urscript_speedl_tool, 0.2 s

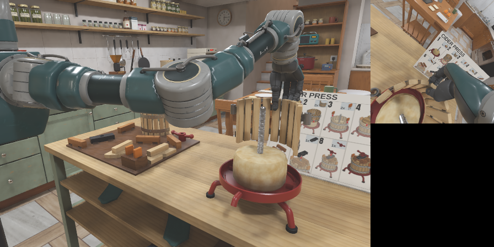R 262 153 686, -10 99 -10, 58 14 80, 6, tips 16 35 125, 23 56 127, 4 56 125, -12 50 122, -27 52 109. Base. Camera 414, -1 28 96, 100 3 0

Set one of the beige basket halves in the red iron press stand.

speedl(in_tool([0.000, 0.005, 0.128, -0.01, 0.01, -0.02]), a=5)
rq_move(255)
set_thumb([0.000, 0.000, 0.000])
set_index([0.000, 0.000, 0.000])
set_middle([0.000, 0.000, 0.000])
set_ring([0.000, 0.000, 0.000])
set_little([0.000, 0.000, 0.000])
set_base([0.000, 0.000, 0.00])
